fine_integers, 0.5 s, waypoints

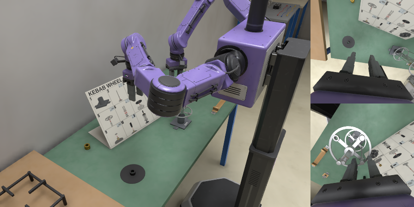R 379 9 251, 1 2 -100, 56 83 2, 32. L 381 330 328, 0 1 -100, 0 -100 -1, 40. Base. Camera -180 1020 865, 47 -69 -55, -83 -56 0
37911,896,25080,9193,29965,280,3231,38113,32970,32803,-31363,-29,-73,4027,0,0,0

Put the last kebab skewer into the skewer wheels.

37856,754,29243,9191,29966,282,3231,38099,32969,32806,-31361,-29,-71,4027,0,1,-2
